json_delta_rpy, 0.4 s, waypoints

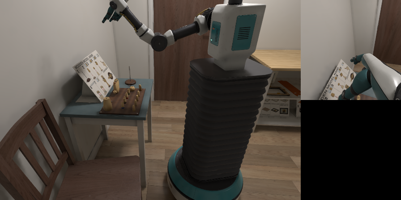R 625 -374 1242, 65 -18 -73, -27 -96 0, 96, tips 15 -12 123, 24 105 124, 6 106 125, -10 40 66, -21 39 60. Base. Camera 543 885 1366, -13 -86 -50, -99 15 -2

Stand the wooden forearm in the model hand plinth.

{"arm": {"position": {"x": 31.9, "y": 1.0, "z": -98.0}, "rotation": {"roll": 3.3, "pitch": 6.5, "yaw": 23.7}, "thumb": {"thumb_x": -0.2, "thumb_y": 0.3, "thumb_z": 0.1}, "index": {"index_x": -0.4, "index_y": 0.2, "index_z": -0.1}, "middle": {"middle_x": -0.4, "middle_y": 0.0, "middle_z": 0.0}, "ring": {"ring_x": 0.0, "ring_y": -0.2, "ring_z": 0.4}, "little": {"little_x": 0.3, "little_y": 0.4, "little_z": 0.8}}, "base": {"forward": 0.2, "left": 0.0, "turn_left": 0.0}}
